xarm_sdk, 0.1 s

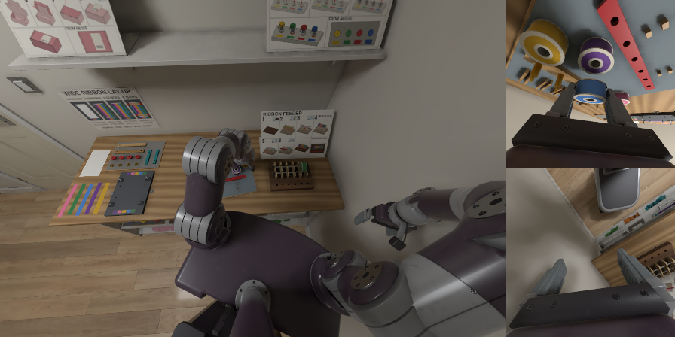R 276 -318 308, 0 0 -100, 0 100 0, 94. L 462 340 73, 13 56 -82, -96 27 3, 54. Base. Head 21 59. Camera 4 25 913, 48 18 -86, 36 -93 0
right.set_servo_cartesian([275.8, -318.4, 307.7, -179.9, -0.1, 180.0])
right.set_gripper_position(850)
left.set_servo_cartesian([461.6, 339.7, 73.3, 178.0, 34.8, -106.9])
left.set_gripper_position(492)
base.move(0.0, 0.0, 0.0)
head.move(21.1, 59.1)

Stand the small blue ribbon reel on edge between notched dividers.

right.set_servo_cartesian([276.7, -318.9, 307.4, -180.0, -0.1, 180.0])
left.set_servo_cartesian([475.4, 290.0, 84.1, 174.6, 26.2, -102.3])
left.set_gripper_position(403)
base.move(0.0, 0.1, 0.0)
head.move(21.0, 59.1)
